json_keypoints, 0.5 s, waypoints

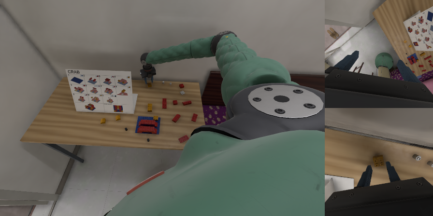R 817 -478 771, -1 0 -100, -31 -95 0, 40. L 734 323 1315, 0 0 -100, 0 -100 0, 110. Head -39 54. Camera 122 -46 1551, 44 -37 -82, -63 -78 1
{"right": {"points": [817.7, -477.9, 891.4, 826.4, -449.4, 771.4, 807.6, -506.7, 771.5]}, "left": {"points": [734.0, 322.5, 1434.6, 733.7, 257.7, 1314.5, 733.7, 387.7, 1314.7]}, "head": [-0.683, 0.949]}

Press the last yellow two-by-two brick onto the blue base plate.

{"right": {"points": [821.7, -479.0, 886.8, 831.4, -450.8, 766.7, 810.5, -507.4, 766.9]}, "left": {"points": [733.1, 322.6, 1435.2, 732.8, 257.8, 1315.1, 732.8, 387.8, 1315.3]}, "head": [-0.681, 0.949]}
